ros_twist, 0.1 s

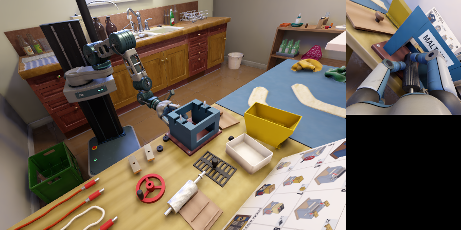R 647 430 25, 87 43 -24, 45 -89 0, 28, tips 0 -4 156, 37 0 157, 0 43 167, -94 0 157. Base. Camera 1197 179 524, -75 28 -60, 41 91 -10

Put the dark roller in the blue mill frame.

twist: {linear: {x: 0.000, y: 0.000, z: 0.000}, angular: {x: 0.00, y: 0.00, z: 0.00}}
gripper: {position: 0.013}
thumb: {thumb_x: 0.000, thumb_y: -0.013, thumb_z: 0.007}
index: {index_x: 0.000, index_y: 0.000, index_z: 0.000}
middle: {middle_x: 0.000, middle_y: 0.000, middle_z: 0.000}
ring: {ring_x: 0.000, ring_y: 0.000, ring_z: 0.000}
cmd_vel: {linear: {x: 0.000, y: 0.000}, angular: {z: 0.00}}
